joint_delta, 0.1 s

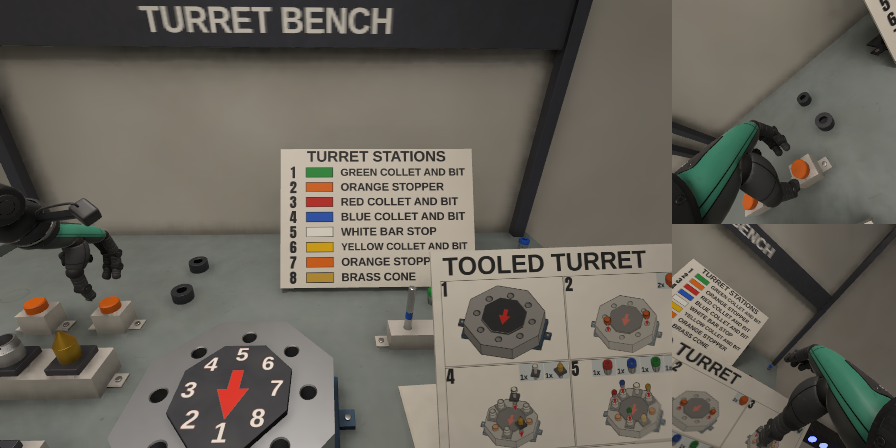R joints 108 107 -65 127 -96 59 -155, 458 -405 306, 42 0 -91, 91 -1 42, 96, tips 15 -12 123, 21 106 124, 4 106 125, -13 107 122, -28 104 102. L joints 103 62 -89 78 79 -57 19, 654 391 101, -1 0 -100, -100 -1 1, 43, tips 15 -18 124, 24 -76 125, 6 -77 126, -10 -40 66, -21 -39 60. Torso joints 187. Base. Head -1 15. Camera 184 -2 443, 90 -2 -44, -2 -100 0

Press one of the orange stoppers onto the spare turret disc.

R500500501500501501500500 L503501491502500507503499t500500500i500500500m501501499r500500500l500500500 B500500500
